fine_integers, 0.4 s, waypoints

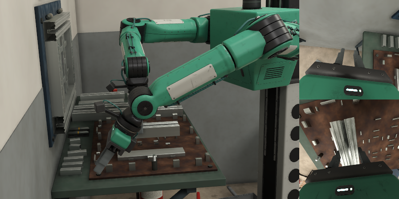R 595 119 93, 0 -1 -100, -32 -95 1, 56. L 817 387 100, 54 -22 -81, -37 -93 0, 31. Base. Camera 1105 1434 563, -37 -89 -26, -92 40 -4
59461,11864,9301,30914,-5002,21,5554,81671,38712,10045,28319,-5365,9136,3058,0,0,0

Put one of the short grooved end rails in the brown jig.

61522,21501,7438,30916,-5552,-74,4586,81637,38725,10062,28279,-5436,9218,3058,-12,-5,1
